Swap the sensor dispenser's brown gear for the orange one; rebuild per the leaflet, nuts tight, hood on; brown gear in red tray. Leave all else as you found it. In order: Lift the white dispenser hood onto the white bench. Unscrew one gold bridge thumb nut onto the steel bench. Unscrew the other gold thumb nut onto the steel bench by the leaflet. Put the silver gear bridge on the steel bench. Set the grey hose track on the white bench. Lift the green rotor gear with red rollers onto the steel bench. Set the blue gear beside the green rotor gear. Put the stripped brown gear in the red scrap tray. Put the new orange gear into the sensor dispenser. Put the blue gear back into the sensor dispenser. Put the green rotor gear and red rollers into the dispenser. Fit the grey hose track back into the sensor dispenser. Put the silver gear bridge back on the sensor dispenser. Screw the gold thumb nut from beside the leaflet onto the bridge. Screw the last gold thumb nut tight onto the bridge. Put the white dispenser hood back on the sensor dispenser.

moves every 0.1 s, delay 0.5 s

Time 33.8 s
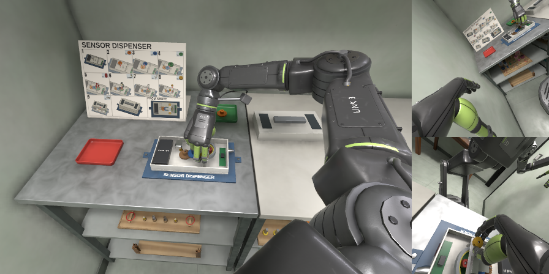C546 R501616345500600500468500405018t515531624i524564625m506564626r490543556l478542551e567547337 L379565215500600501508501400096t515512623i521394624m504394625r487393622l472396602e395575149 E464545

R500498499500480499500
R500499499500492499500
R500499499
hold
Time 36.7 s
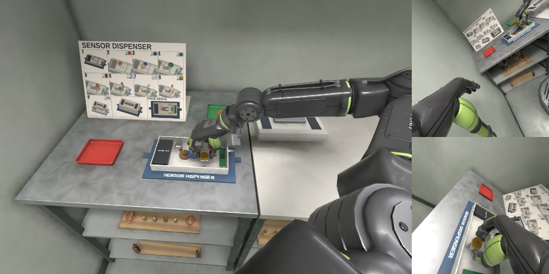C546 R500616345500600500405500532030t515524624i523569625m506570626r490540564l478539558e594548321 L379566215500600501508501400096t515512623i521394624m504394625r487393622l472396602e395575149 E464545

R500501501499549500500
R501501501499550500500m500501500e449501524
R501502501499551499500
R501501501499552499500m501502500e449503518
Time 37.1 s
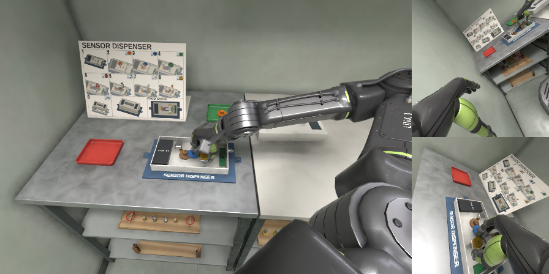C546 R501616345500600500436500577030t515524624i523569625m506570626r490540566l479539560e591549324 L379566215500600501508501400096t515512623i521394624m504394625r487393622l472396602e395575149 E464545

R500500500498551500500
R501500500499543499500e465500508
R501501500499532499500i501502500e474491504 Le500499500
R501499500499518500500m499499500
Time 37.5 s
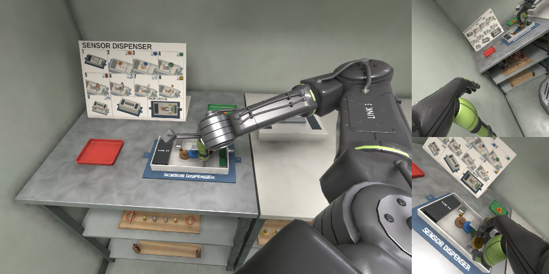C545 R500615345499600500503500600029t515524624i523569625m506568625r490540566l479539560e573549334 L379565215500600501508501400096t515512623i521394624m504394625r487393622l472396602e395575149 E464545

R501499500499507500500
hold
hold
Rt500503500i500497500m500497500
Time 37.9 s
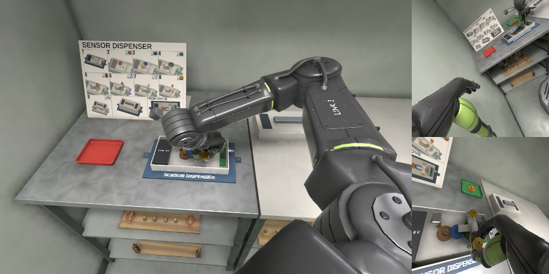C546 R501616345500600501568500573030t515524624i523568625m507570625r490540566l479539560e555550340 L379566215500600501508501400096t515512623i521394624m504394625r487393622l472396602e395575148 E464545

Rt500505500i500496500m500495500e499495500
Ri500496500
Rt499504500i500496500m500495500
Rt500499500i500496500m501500500
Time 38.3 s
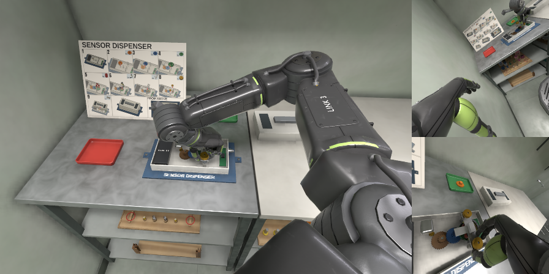C546 R501616345500600500579500561030t515524624i524569625m506569625r490540566l479539560e552548340 L379566215500600501508501400096t515512623i521394624m504394625r487393622l472396602e395575148 E464545

Ri499495500
Rt500505499i499499500m500498499l500500499
Rt500510498i499498499m499495499r500500498l500500498
R501499499500499500500t500508498r500500497l500500497e500495500
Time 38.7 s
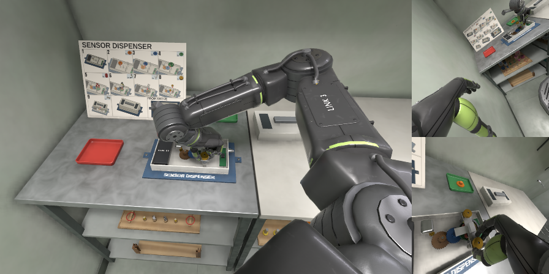C546 R501616345500600500579500561022t515528624i524566625m506565625r490540566l479539560e551547340 L379566215500600501508501400096t515512623i521394624m504394625r487393622l472396602e395575148 E464545

R501499500500483500500t501508498i499496498e508487499
R501499500501462500500i499496499m500496498r500500497l501501497
R502499500501451500500t500507498r500500497
R502499500500449500500t499508498l501501498
R501498500500449500500t499509498i500496499m500496499r499500497l500500498
R501498500501449501500t499510497l500500498
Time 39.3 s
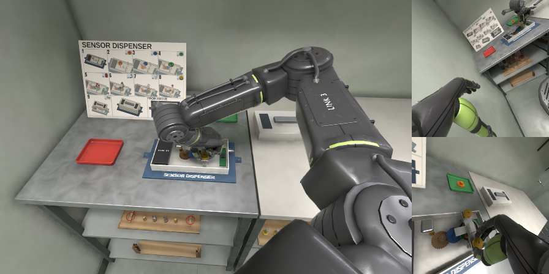C546 R501616345500600500577500564019t515529624i524564625m506564626r491540564l479539557e551546340 L379566215500600501508501400096t515512623i521394624m504394625r487393622l472396602e396575148 E464545

R501498501501449501500t499511497i499495498m500495498r500501497l500500498
R501498501501449501500r500501498l500501498
R501498501501454501500
R501498501501460501500
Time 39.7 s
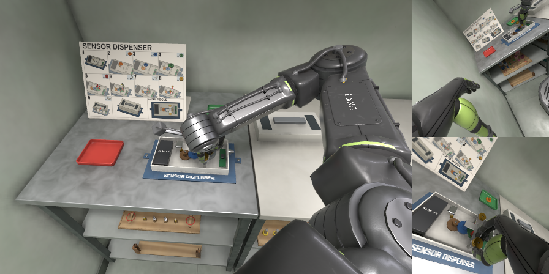C546 R501617345501600500515500599019t516529624i523564625m506563625r491540560l479540555e564544337 L379567215500600501508501400096t515512623i521394624m504394625r487393622l472396602e396576148 E464545

R501497502500463501500t498510498r500501499l500501499
R501497502500466501500
R501497502500468501500
R500498503500469500500r499502499
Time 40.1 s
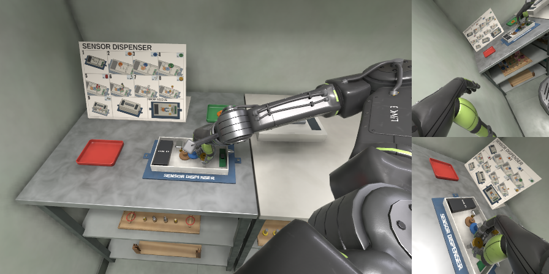C546 R500617345501600500443501582019t516530624i523564625m506563625r490541557l479541552e586547327 L379566215500600501508501400096t515512623i521394624m504394625r487393622l472396602e396576148 E464545

R500498503500469500500
R500497503500467501500e490504508
R500498503500466501500t497509497m500494498
R500498502500461500500
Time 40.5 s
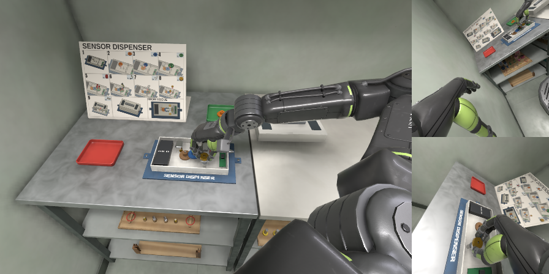C546 R501617345501600500408501540019t516530625i523564625m506564625r490542556l478542551e594548321 L379567215500600501508501400096t515512623i521394624m504394625r487393622l472396602e396576148 E464545

R499498502500455500500
R499498502500451500500
R499498501500449500500e459498522
R499498501499449499500
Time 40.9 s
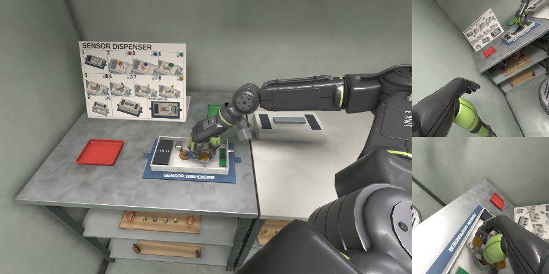C545 R501616345501600500400501492018t516531625i523565625m506564625r490543556l478542551e592547323 L379566215500600501508501400096t515512623i521394624m504394625r487393622l472396602e396575148 E464545

R499498501499449499500
R499499500500449499500e455497514
R499498500500448499500
R500498500500448499500
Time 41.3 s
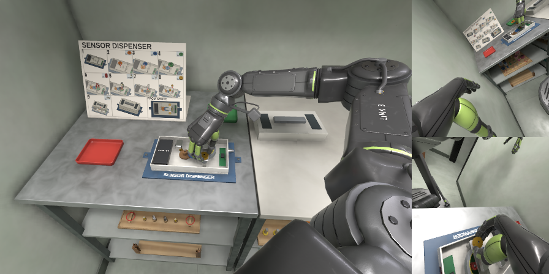C546 R501616345500600501422501438018t516531624i524565625m506564626r490543556l478542551e581548330 L379565215500600501508501400096t515512623i521394624m504394625r487393622l472396602e395575148 E464545

R500499500500449499500e466497505
R500498500501456499500
R500498499501467499500
R500499499500481499500
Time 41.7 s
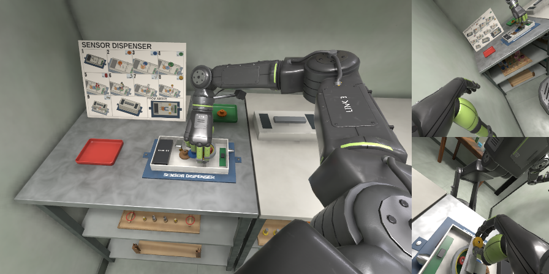C546 R501615345500600500497500400018t515531624i523564625m506564626r490543556l478542551e562547338 L379565215500600501508500400096t515512623i521394624m504394625r487393622l472396602e395575148 E464545

hold
R500499500500499500500
hold
Rt499508497i500496499
